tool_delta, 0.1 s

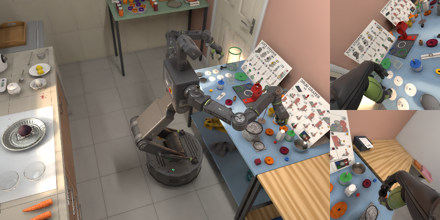R 737 1336 1178, 0 100 0, 56 0 -83, 18, tips 15 29 124, 23 62 125, 7 61 125, -10 42 56, -22 42 51. L 428 1365 1905, 0 100 0, -98 0 18, 36, tips 15 -21 124, 23 -72 125, 6 -73 125, -10 -40 66, -21 -39 60. Base. Camera 1569, 0 72 69, 100 0 0

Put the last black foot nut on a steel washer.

R518455478500500501485t502518495i499492498m499491496r500500501l500500500 L500500500500500500499t500500500i500499500m500500500r500500500l500500500
